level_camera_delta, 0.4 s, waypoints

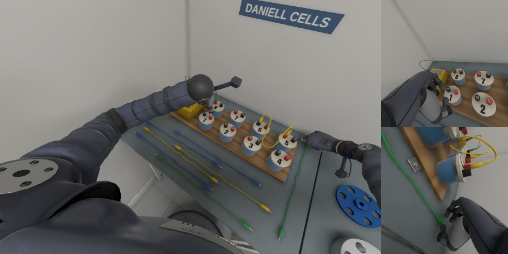R 593 628 361, 33 84 43, -80 0 60, 9, tips 18 30 107, 18 64 108, 6 44 74, -10 41 66, -21 39 59. L 83 434 428, 26 97 2, 8 0 -100, 9, tips 18 -30 106, 18 -64 108, 6 -44 74, -10 -40 66, -21 -39 59. Base. Camera 643, 0 80 60, 100 0 0

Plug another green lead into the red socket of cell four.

R500515500500500500500t500500500i500500500m500500500r500500500l500500500 L500500500500500500499t501500500i500500500m499500500r500500500l499500499 B500500500
